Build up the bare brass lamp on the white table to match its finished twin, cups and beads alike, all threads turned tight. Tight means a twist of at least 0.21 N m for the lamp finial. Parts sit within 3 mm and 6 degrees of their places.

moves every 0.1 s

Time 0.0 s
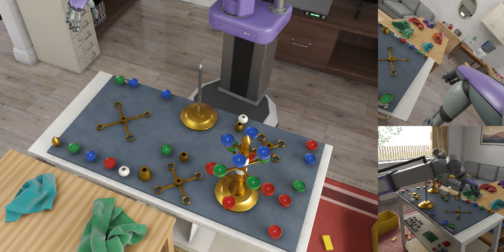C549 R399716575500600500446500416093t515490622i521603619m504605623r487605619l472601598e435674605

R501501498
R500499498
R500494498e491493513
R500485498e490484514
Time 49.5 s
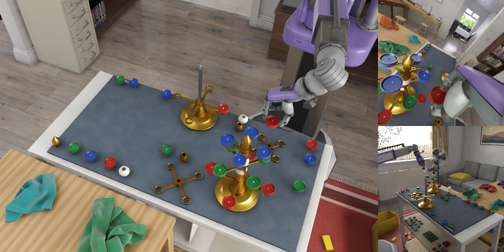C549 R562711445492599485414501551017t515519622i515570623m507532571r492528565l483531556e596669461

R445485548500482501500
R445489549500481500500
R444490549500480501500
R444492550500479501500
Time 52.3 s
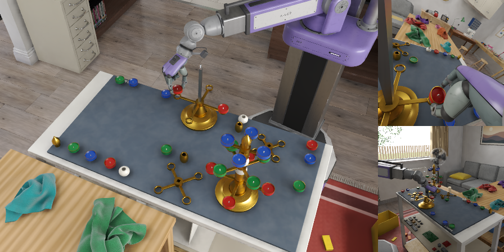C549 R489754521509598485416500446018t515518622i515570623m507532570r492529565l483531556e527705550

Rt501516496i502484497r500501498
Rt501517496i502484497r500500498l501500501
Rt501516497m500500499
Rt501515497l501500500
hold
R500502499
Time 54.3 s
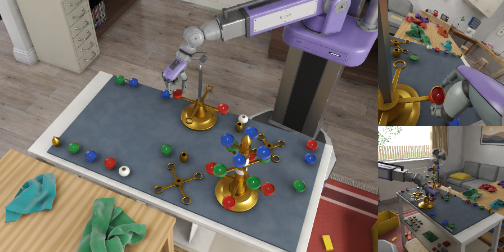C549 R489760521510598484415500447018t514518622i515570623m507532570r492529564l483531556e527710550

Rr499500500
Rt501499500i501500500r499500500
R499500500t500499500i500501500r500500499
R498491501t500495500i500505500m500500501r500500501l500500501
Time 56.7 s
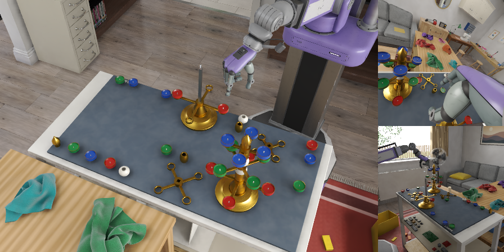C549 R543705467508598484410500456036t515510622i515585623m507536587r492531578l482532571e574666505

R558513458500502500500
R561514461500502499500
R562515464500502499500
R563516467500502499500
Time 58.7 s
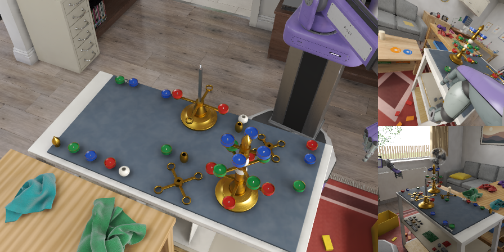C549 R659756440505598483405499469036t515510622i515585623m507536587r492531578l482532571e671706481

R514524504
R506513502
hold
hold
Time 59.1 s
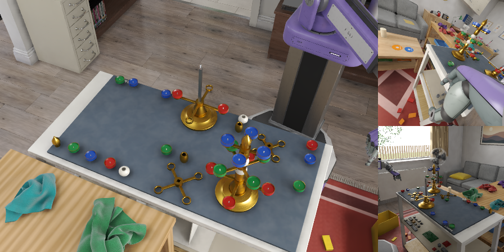C549 R664762442505598483405500470036t515510622i515585623m507536587r492531578l482532571e674711481

hold
hold
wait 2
B500498500
B500492500
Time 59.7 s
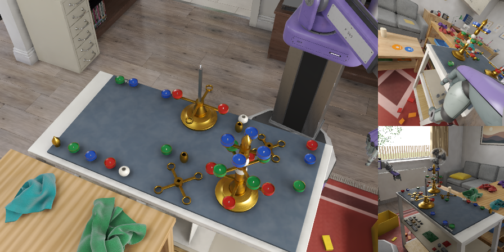C549 R663762442505598483405500470036t515510622i515585623m507536587r492531578l482532571e674711481

B501483500
R498501500 B502473500
B502464500
B502456500
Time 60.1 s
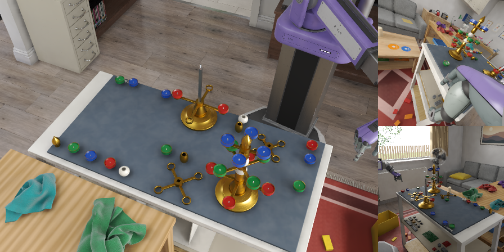C549 R653762448505598483405500470036t515510622i515585623m507536587r492531578l482532571e665711486

B503449500
B504442501
B504437501
B504433501
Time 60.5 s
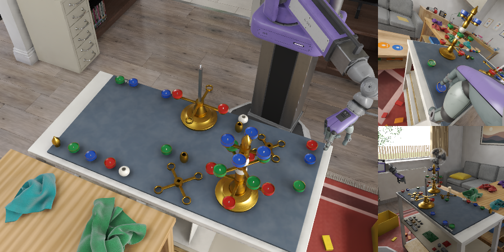C549 R628762460507598483405501470036t515510622i515585623m507536587r492531578l482532571e646711497

B504428500
B503427500
B503426500
B504426501
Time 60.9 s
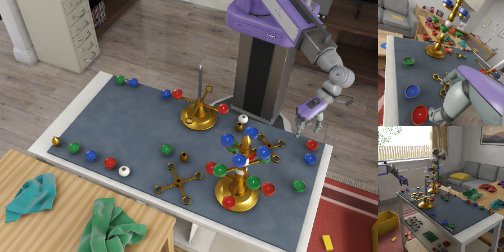C549 R605762474506598483405500469036t515510622i515585623m507536587r492531578l482532571e623711512

B504428501
B504430500
B504434500
B504440500
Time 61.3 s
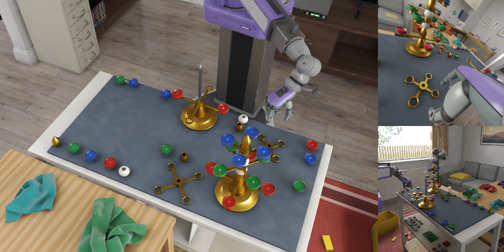C549 R581762488506598483405500469036t515510622i515585623m507536587r492531578l482532571e598711525

B503445500
B502452500
B502460501
B502469501
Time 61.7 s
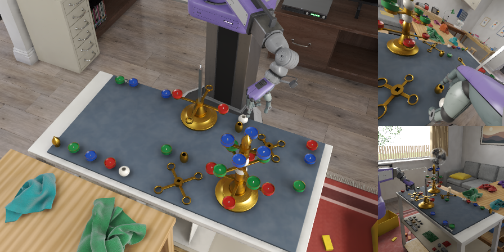C549 R566762496506598483405500469036t515510622i515585623m507536587r492531578l482532571e581711535

B502478500
B501488500
hold
hold
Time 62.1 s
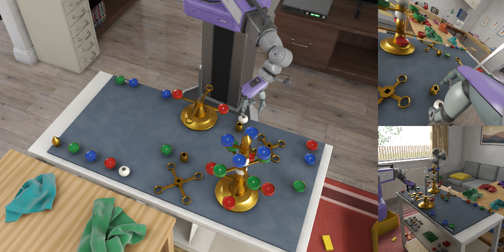C549 R561762499506598483405500469036t515510622i515585623m507536587r492531578l482532571e575711538

hold
hold
R509497493
R521493487
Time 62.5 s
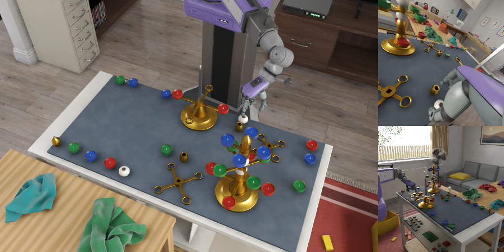C549 R563761498506598483405500469036t515510622i515585623m507536587r492531578l482532571e576711538

R538494479500499500500
R549500475500498500500
R559512473500496500500
R563520474500496500500
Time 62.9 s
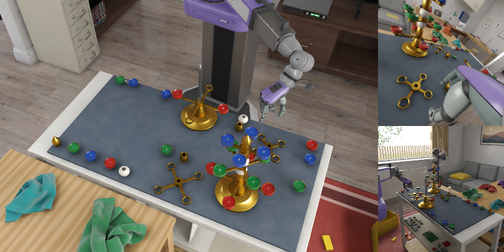C549 R581761489506598483406500466036t515510622i515585623m507536587r492531578l482532571e591711529

R566520475500496500500
R567514475500496499500
R564513473
R558516471500498499500
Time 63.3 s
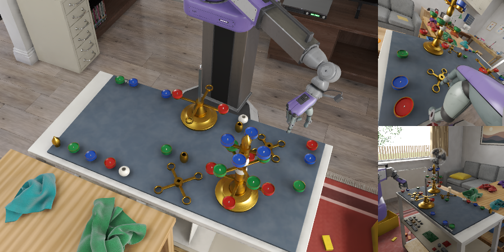C549 R606767481506598484407500463036t515510622i515585623m507536587r492531578l482532571e612716520

R547518473
R535517478
R520512487
R511508493
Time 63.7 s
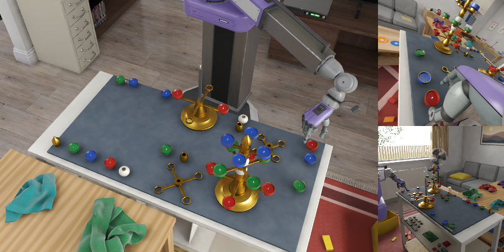C549 R618772474507598484407500462036t515510622i515585623m507536587r492531578l482532571e626722512

R504504497500499500500
hold
hold
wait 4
R501503498
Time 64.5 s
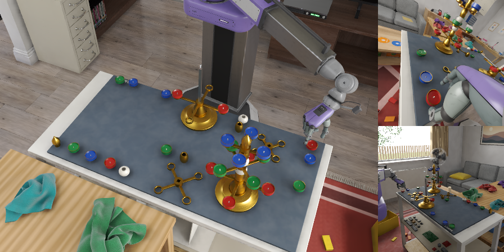C549 R619772474507598484408500461036t515510622i515585623m507536587r492531578l482532571e626722512

hold
hold
hold
R499509498t500501500i500498500
R499517497t500504500i500495500
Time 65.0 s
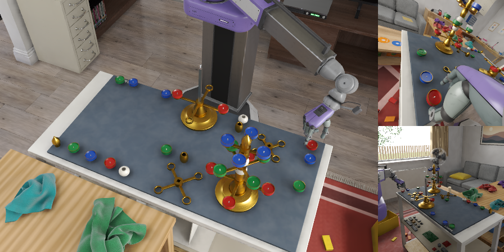C549 R619773473507598484408500461035t515510622i515585623m507536587r492531578l482532571e626723512

R499522497t500508500i500492500
R500521498t500510500i500490500
R500515499t500508500i500494500
Rt500505500i500495500
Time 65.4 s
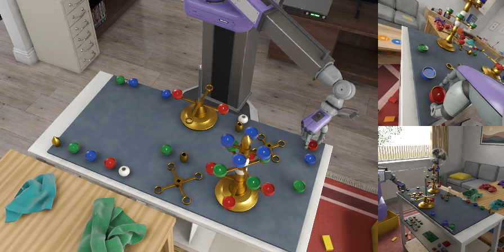C549 R618780473507598484408500461021t515519622i515575623m507536587r492531578l482532571e626729511

Rt500501500i500496500
Rt500497499i500495500m500500499r500500499l501500499
Rt501504498i501490499m500499496r500499496l501499497
Rt501510497i501486498m500498496l502499496
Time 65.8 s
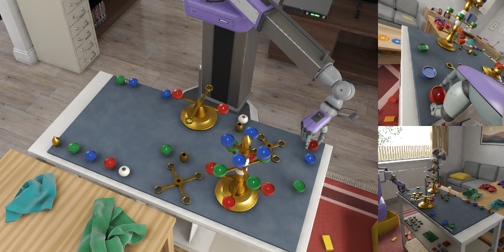C549 R618780473507598484408500461021t515518622i515573623m507536586r492531578l482532570e626729511

Rt501512497i501489498m500498496r500499496l502499496
Rt501516497i501486498m500498496r500499496l502499496
Rm500498496r500499496l501499496
Ri502485498m500499496r500499496l501499496
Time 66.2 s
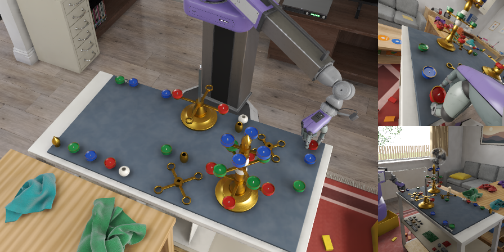C549 R618780473507598484408500461017t515520621i515571623m507533580r492530573l484530564e626729511

Ri502485497m500499496r500499496l501500497
R496496498501501500500t501511498i502487498m500499496r500499496l501500497
R489486498501504500500t501510498i501489498m500499496r500499496l500500498
R475476496500506500500t501511498m500499496r500499496l500500498
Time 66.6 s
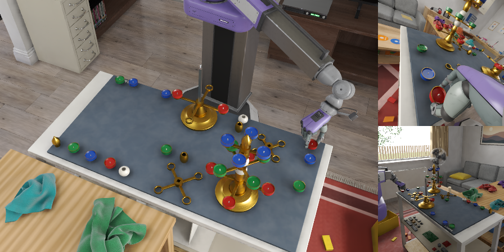C549 R617778473506599484407500463017t515519622i515570623m507532575r492529569l484530559e625727510

R459470494500507500500t501514497i501488498m500500497r500500496l500501499
R443469490500507500500t501515497i502486498m500500497l500501499
R434473488500507500500r500500497l500501499
R429476487500506500500m500501498r499500497
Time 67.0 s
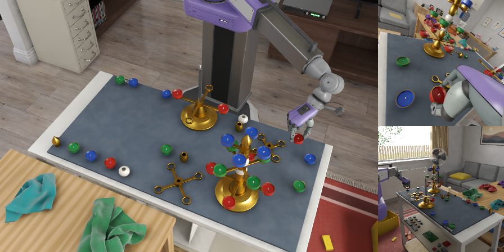C549 R598766470506598483404501471017t515520622i515571623m507532571r492528566l483531557e610717507

R427480488500506500500t501512497
R426481491500506501500t501510498i501488498
R427482495500507501500t501509498i501489498
R427483500500509501500t501508499i501491499
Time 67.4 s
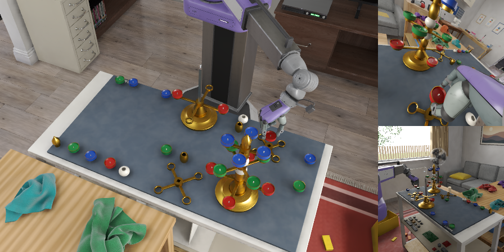C549 R574759466505598483403501478017t515519622i515570623m507533570r492528565l483531556e587709503

R426484505500511501500t501511498i501490499
R426485511500513501500t502515497i502486498
R427487518500515501500t501512498i501487498
R429490523500517500500t501508499i501491499
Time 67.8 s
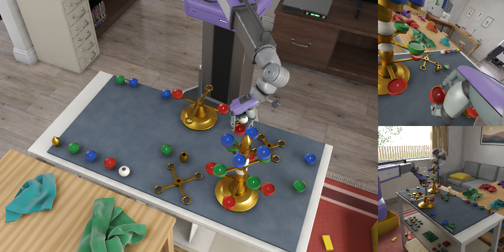C549 R542752470502598482400501494017t515519622i515570623m507533570r492528565l483531556e565704504

R431493527501519501500t501506499i501494499r500501498
R433498530501522501500t501505499i501495499m500500502r500501499l501500502
R434505532501525501500t500504499i500496499m500500503r500501501l501500504
R442512529500525501500t500508498i500493499m500500504r500501502
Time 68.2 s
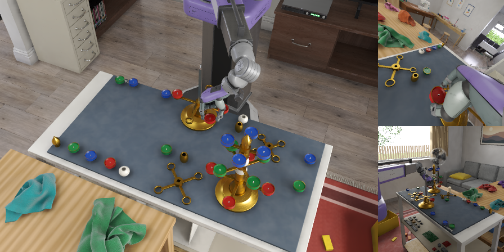C549 R517750481497598483402501521019t515518622i515571623m507533572r492529565l483531557e545702508

R454516524500523501500t501514497i501488498m500500502r500501500
R470515517501518501500t501516497i502485498m500500499r500500497l501500500
R484511510501512500500m500500497
R493507504501506500500t501515497i502484497l500500499
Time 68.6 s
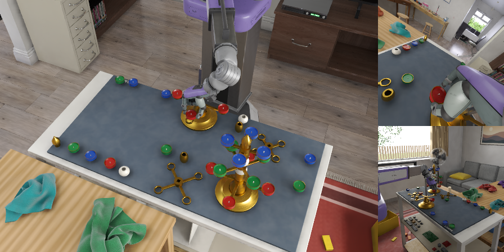C549 R503754488493598484410501544017t515520622i515571623m507533572r492529566l483531558e534706508

Rt501513497m500500498r499500497l500500499
Rt501511498i502487498
Rt501511498i502488498
Rt502515497i502486498r500500498
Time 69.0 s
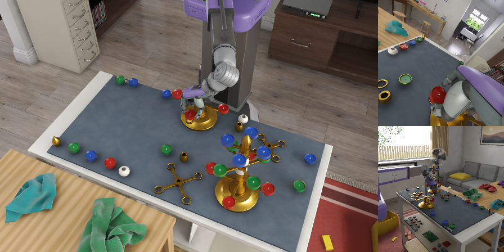C549 R502755489493599485411500546018t515519622i516570623m507533570r492529564l483531557e534706508

hold
Rt501516496i501485497
Rt501512498i501486498
Rt501510498i501489498
Rt501509499i501490499
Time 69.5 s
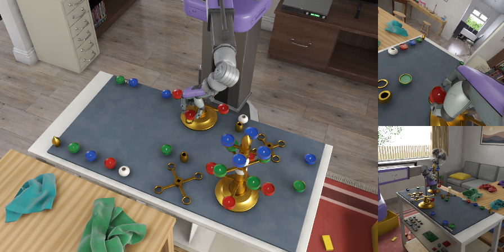C549 R502755489492599485411500546017t515519622i515570623m507533570r492529564l483531556e534706508

R499504500499500501500t501507499i501493499
R497507501t501506499m500500501r500500499l501500502
R498511501t501505499i501494499m500500503r500501500l501500503
R499512500t500503499i500496499m500500505r500500502l501500505
